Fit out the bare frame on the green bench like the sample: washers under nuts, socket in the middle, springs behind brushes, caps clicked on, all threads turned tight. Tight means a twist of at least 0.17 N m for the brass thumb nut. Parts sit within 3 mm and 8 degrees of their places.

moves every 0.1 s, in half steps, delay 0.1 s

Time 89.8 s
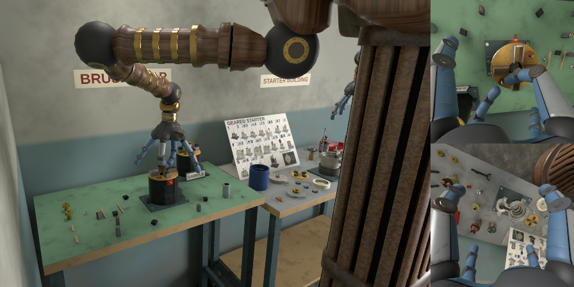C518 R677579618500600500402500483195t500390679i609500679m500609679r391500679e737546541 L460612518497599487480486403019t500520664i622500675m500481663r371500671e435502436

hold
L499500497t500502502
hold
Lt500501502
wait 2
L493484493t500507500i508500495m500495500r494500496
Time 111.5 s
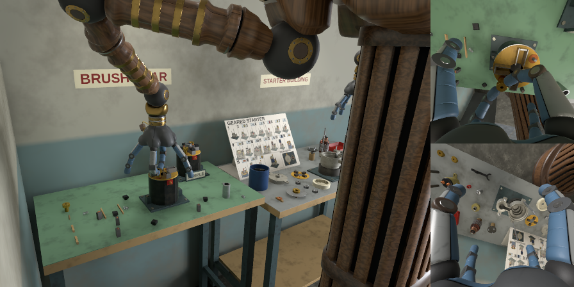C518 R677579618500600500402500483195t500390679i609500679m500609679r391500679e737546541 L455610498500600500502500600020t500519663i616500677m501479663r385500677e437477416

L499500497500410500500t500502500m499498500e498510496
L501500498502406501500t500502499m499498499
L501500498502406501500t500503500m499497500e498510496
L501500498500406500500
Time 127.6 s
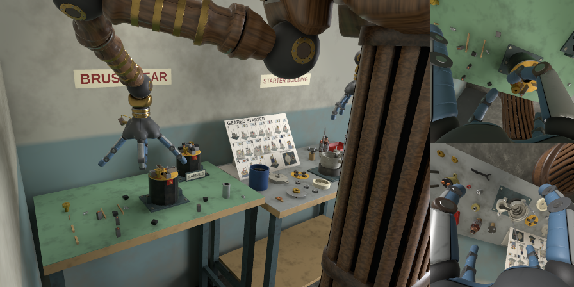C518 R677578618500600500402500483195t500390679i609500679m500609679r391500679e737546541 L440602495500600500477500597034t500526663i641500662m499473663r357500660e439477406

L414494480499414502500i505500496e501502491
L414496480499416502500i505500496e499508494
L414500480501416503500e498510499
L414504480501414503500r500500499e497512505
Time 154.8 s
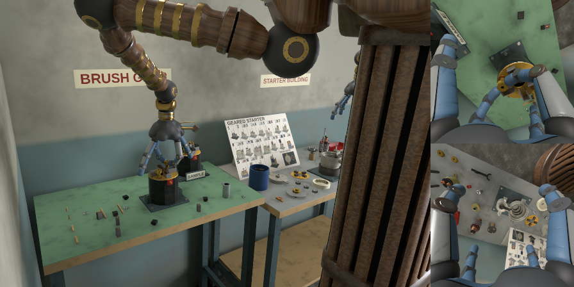C518 R677579618500600500402500483195t500390679i609500679m500609679r391500679e737546541 L460610519500600500570500429019t500519662i623500674m499481663r376500674e437479436

L499498497500596500500i496500502r504500502e501500503
L499498497502594501500i495500502
L499498497502594501500e501498503
L499498497500596500500i496500502r502500500
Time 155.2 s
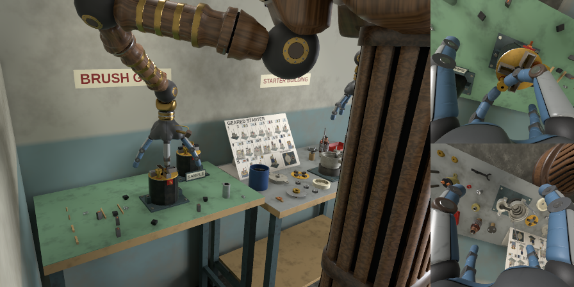C518 R677579618500600500402500483195t500390679i609500679m500609679r391500679e737546541 L460610518500600501506501400019t500519662i619500676m499481663r381500676e437479436

L498498499500596500500e499502504
L498498499500594500500i498500501m501509494r502500501
L498498499500594500500e501498506
L499498497500596500500
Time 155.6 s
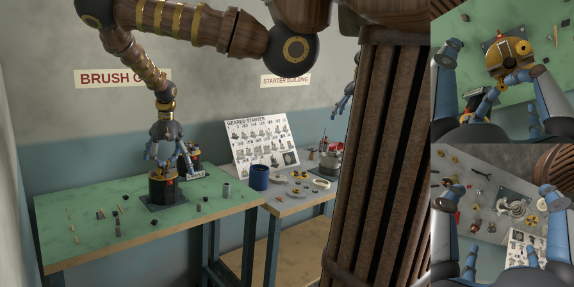C518 R677579618500600500402500483195t500390679i609500679m500609679r391500679e737546541 L460610518500600500438501422019t500519662i616500677m500481663r382500676e437479436

L499496497501596503500e501498506
L501498498502594501500
L500498500500594500500e501498506
L499498497500596500500
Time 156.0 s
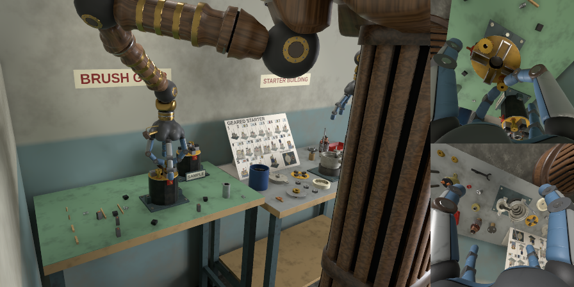C518 R677579618500600500402500483195t500390679i609500679m500609679r391500679e737546541 L460610518500600501402500482019t500519662i615500677m500481663r383500677e437479436

L501496498500596500500e501500506
L501496498500596500500
L501498498502596501500e501498506
L501498498502594501500
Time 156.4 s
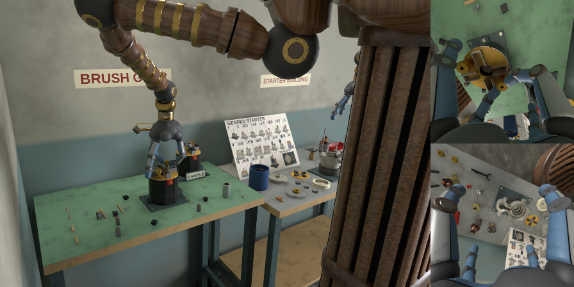C518 R677579618500600500402500483195t500390679i609500679m500609679r391500679e737546541 L460610518500600500415500553019t500519662i615500677m500481663r383500677e437479436

L501496498499594502500e499500504
L501498498500594500500e499502504
L501498498500596500500
L499496497502596501500e501502503
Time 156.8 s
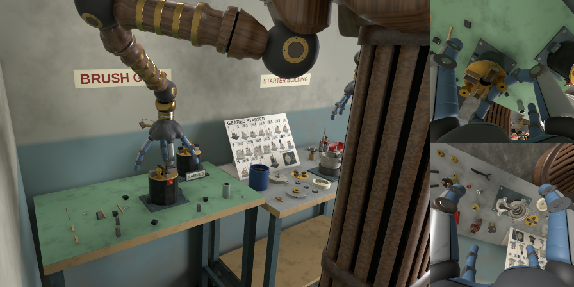C518 R677579618500600500402500483195t500390679i609500679m500609679r391500679e737546541 L460610519500600500471500596019t500519662i615500677m500481663r383500677e437478437

L501498498502580501500
L501498498500542500500
L501496498500512500500
hold
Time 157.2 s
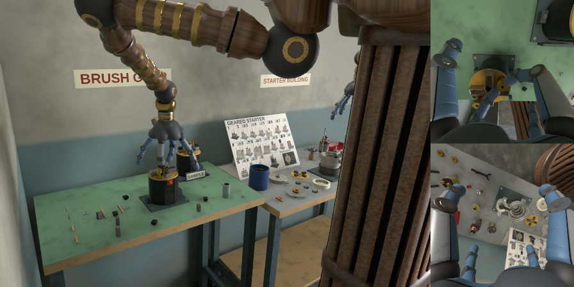C518 R677579618500600500402500483195t500390679i609500679m500609679r391500679e737546541 L460610519500600500517500599019t500519662i615500677m500481663r383500677e437479436

hold
L501498498500494500500t500496498m500506496r501500500
L501498498500484500500t500499500m500501500r501500500
L501498498500454500500t500501500m500499500r499500500e501498506
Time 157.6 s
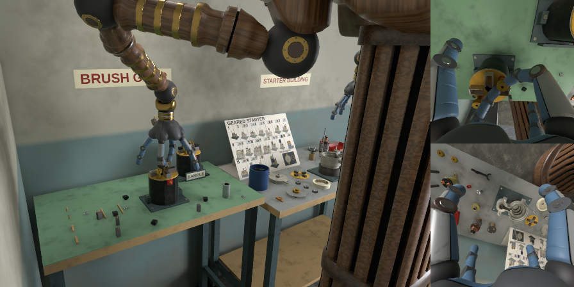C518 R677579618500600500402500483195t500390679i609500679m500609679r391500679e737546541 L460610519500600500514500599019t500519663i615500677m500480663r384500677e437479436

L499500497500424500500t500502500m500499500r499500500
L499500497500410500500t500502499m499498499e501498506
L499500497500406500500t500503499m499498499
L499498497500406500500m499497499e499504502
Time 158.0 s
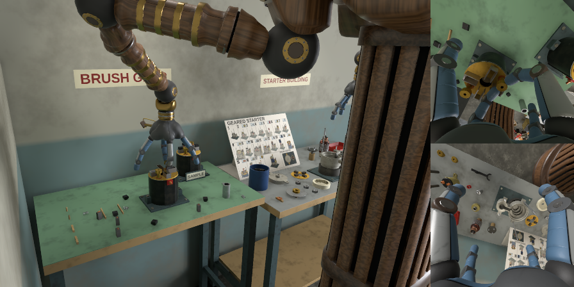C518 R677579618500600500402500483195t500390679i609500679m500609679r391500679e737546541 L460610519500600500459500591024t500521663i615500677m501478663r383500677e437478437

L501500496500406500500t500502500i502500499r498500499e499502502
L499500497500406500500i516500492r485500491
L499500497500406500500i517500491r483500490e499506502
L499498497501406498500i517500490r483500490e501502503
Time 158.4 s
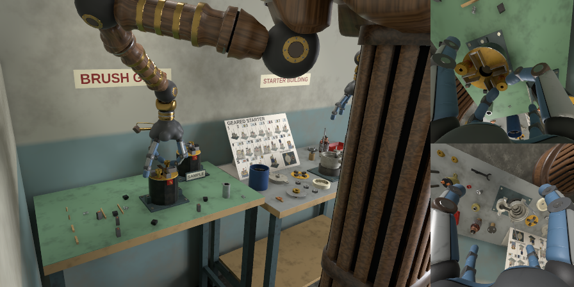C518 R677579618500600500402500483195t500390679i609500679m500609679r391500679e737546541 L460610519500600500409500541028t500523662i624500674m500476662r376500673e437479437

L499498497501408498500i513500490r484500489
L499500497500408500500i513500490r488500491e501500503
L499500497500406500500i511500491
L501498498500406500500r496500496e499504504
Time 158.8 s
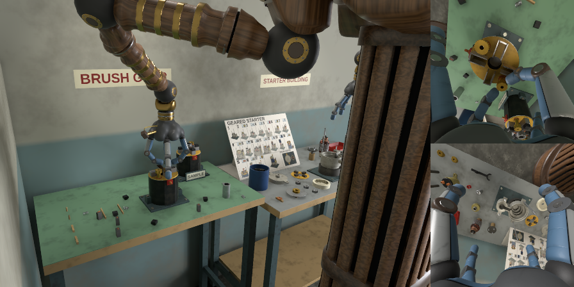C518 R677579618500600500402500483195t500390679i609500679m500609679r391500679e737546541 L460610519500600500404500472029t500524662i641500662m500476663r357500661e437479436

L501498498500408500500
L499500497500408500500e499504504
L501500496501406498500e501502503
L499498497501406498500
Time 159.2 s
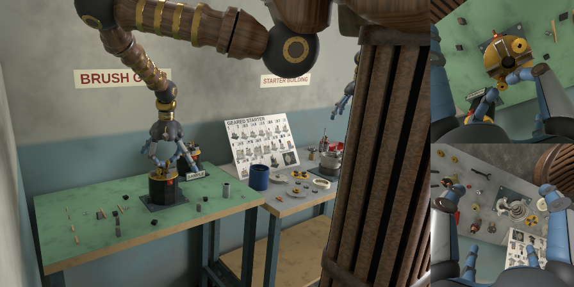C518 R677579618500600500402500483195t500390679i609500679m500609679r391500679e737546541 L460610519500600500446500416029t500524662i646500658m500476663r355500658e437479436

L499500497500408500500e499506502
L499500497500408500500e501500506
L499498497500406500500
L499498497501406498500e501502503
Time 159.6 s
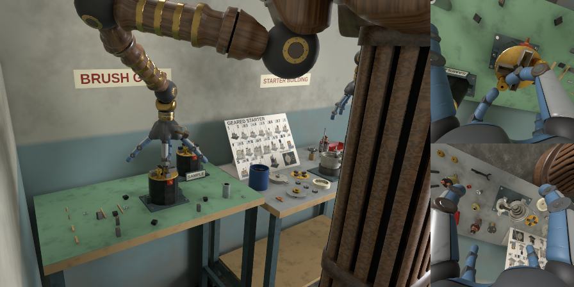C518 R677579618500600500402500483195t500390679i609500679m500609679r391500679e737546541 L460610519500600500514500401029t500524662i646500658m500476663r355500658e437479436

L499500497501408498500
L499500497500408500500e499504502
L501500496500406500500
L499498497500406500500e499502502
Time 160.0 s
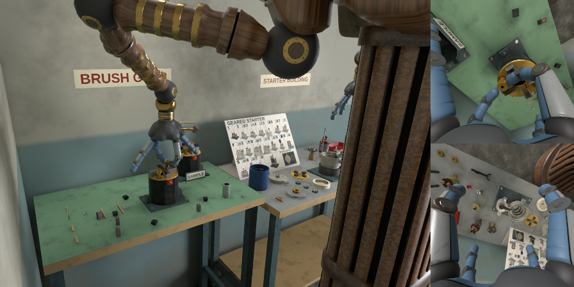C518 R677579618500600500402500483195t500390679i609500679m500609679r391500679e737546541 L460610519500600500576500435029t500524662i646500658m500476663r355500658e437479436

L499498497501408498500
L499498497501408498500e501502503
L501500496500406500500
L499500497500408500500e501500506
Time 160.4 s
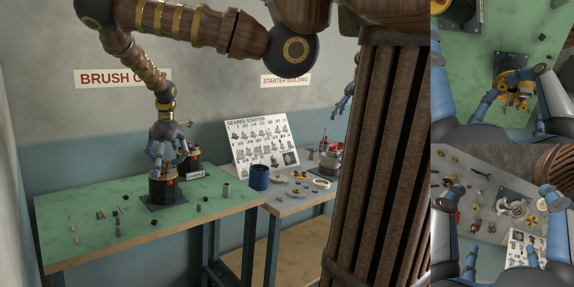C518 R677579618500600500402500483195t500390679i609500679m500609679r391500679e737546541 L460610519500600500600500500029t500524662i646500658m500476663r355500658e437480435

L501500498500408500500t500498500m500502500
L499498497500406500500t500496500m500505500
L499498497500406500500e498506499
L499500497500428500500t500496500m500505500
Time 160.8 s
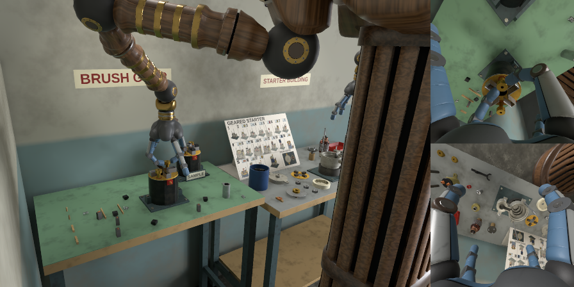C518 R677579618500600500402500483195t500390679i609500679m500609679r391500679e737546541 L460610519500600500575500566023t500521662i646500658m500478663r355500658e437480435

L499500497502466501500t500501500m500501500
Lt500498498i498500501m500504497r501500501
Lt500496497i492500506m499507495r506500505
L501500498500524500500t500494496m499509493r508500506e499500504
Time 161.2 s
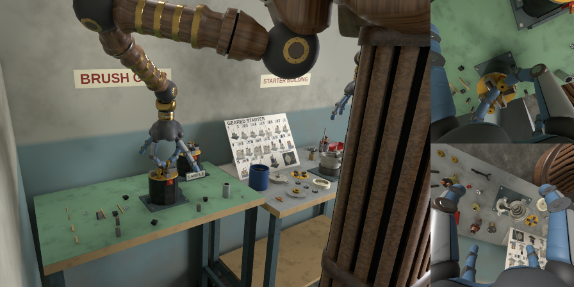C518 R677579618500600500402500483195t500390679i609500679m500609679r391500679e737546541 L460610519500600501557500582021t500520662i644500659m500480663r355500658e437481435

L501498498500562500500i492500506r508500506e502496508
L501498498500586500500t500495497i492500506r508500506
L502498497500594500500i492500505m501509495r508500505e501500503
L501498496500596500500t500495497i492500505r508500505
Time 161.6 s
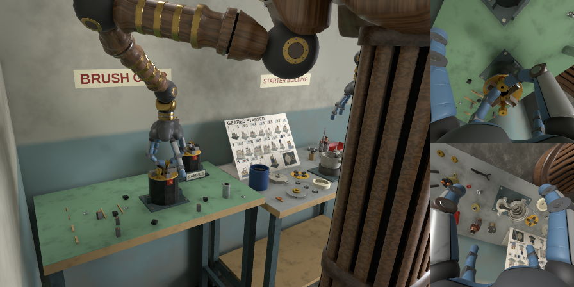C518 R677579618500600500402500483195t500390679i609500679m500609679r391500679e737546541 L460610519500600501589500546019t500519662i635500666m499480662r365500666e437480435

L501498496500596500500i492500505r508500505e501498506
L499498497500596500500i493500504r508500504
L499498497500596500500i493500504r507500504e499502504
L499498497500594500500i493500504r507500504
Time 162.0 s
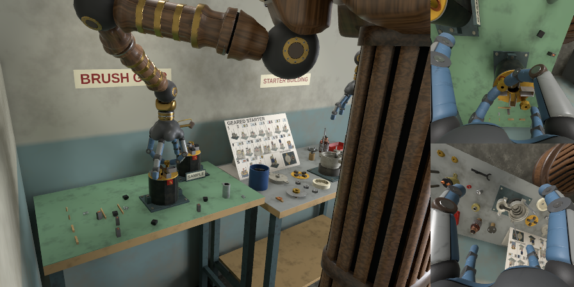C518 R677579618500600500402500483195t500390679i609500679m500609679r391500679e737546541 L460610519500600500597500475019t500519662i625500671m500481662r375500671e437480436

L499498497500594500500e501498506
L499498497502594501500t500494496i495500503r505500503
L499498497502596501500i495500503m500509494r505500503e501498506
L499498497500596500500
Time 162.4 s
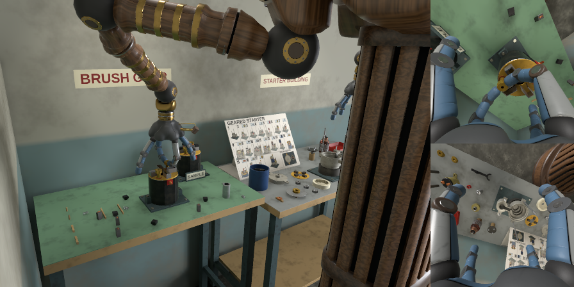C518 R677579618500600500402500483195t500390679i609500679m500609679r391500679e737546541 L460610519500600501556501417019t500519662i619500675m500481662r381500675e437480436

L499498497500594500500e502498508
L499498497500594500500
L499498497501596503500e501500506
L498498499502596501500
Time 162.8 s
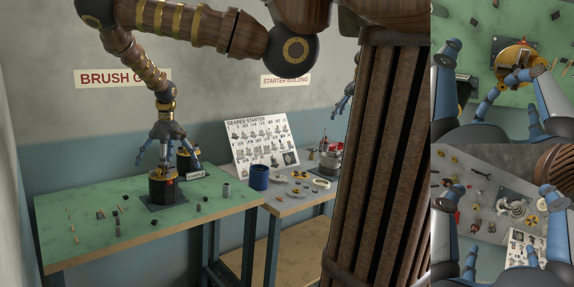C518 R677579618500600500402500483195t500390679i609500679m500609679r391500679e737546541 L460610518500600500487500401019t500519662i616500677m500481662r384500677e437479436

L498498499500594500500e501498506
L499498497500594500500
L499498497500596500500e501498506
L498498499500596500500
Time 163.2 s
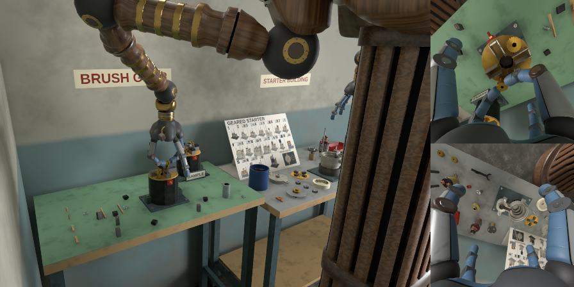C518 R677579618500600500402500483195t500390679i609500679m500609679r391500679e737546541 L460610518500600500424500435019t500519662i616500677m500481662r384500677e437479436

L500498500500594500500e499500504
L501498498502594501500
L501498498502596501500e501498506
L499498497500596500500
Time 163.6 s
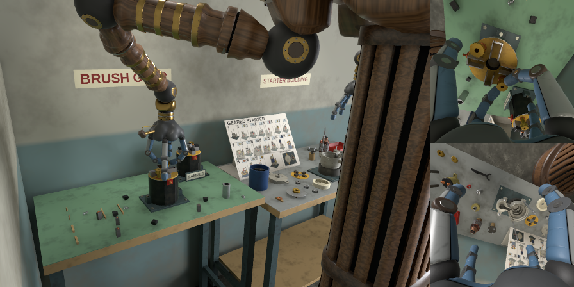C518 R677579618500600500402500483195t500390679i609500679m500609679r391500679e737546541 L460610518500600501400500501019t500519662i616500677m500481662r384500677e437479436

L501498498499594502500e499502504
L501498498500594500500e501498506
L501498498500596500500
L501498498502596501500e501500503
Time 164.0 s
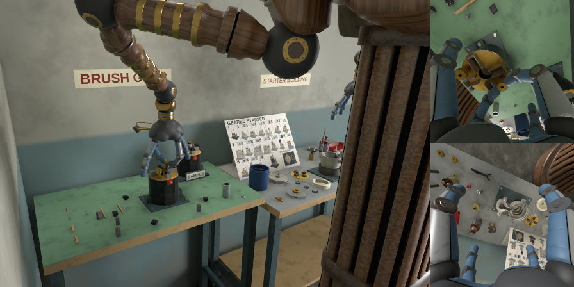C518 R677579618500600500402500483195t500390679i609500679m500609679r391500679e737546541 L460610518500600500426500567019t500519662i616500677m500481662r384500677e437478437

L499498497502594501500
L499498497500594500500e499504504
L501498498500596500500
L501498498500580500500e501498506
